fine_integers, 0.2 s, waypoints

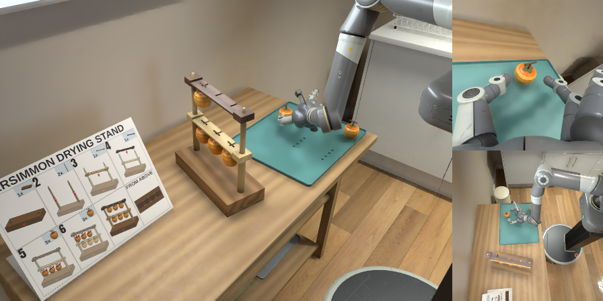R 682 -66 869, 83 -36 -42, -26 -92 29, 65, tips 0 -45 175, 30 124 157, 0 43 178, -30 122 159. Camera -125 995 1622, 61 -54 -58, -66 -75 1
68202,-6598,86886,23630,-1088,14109,6513,0,-4509,17534,3034,12434,15738,0,4335,17802,-3034,12232,15916

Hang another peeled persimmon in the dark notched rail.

69223,-6953,85574,23632,-1086,14108,6569,0,-4542,17538,3034,12366,15723,0,4363,17806,-3034,12587,15567
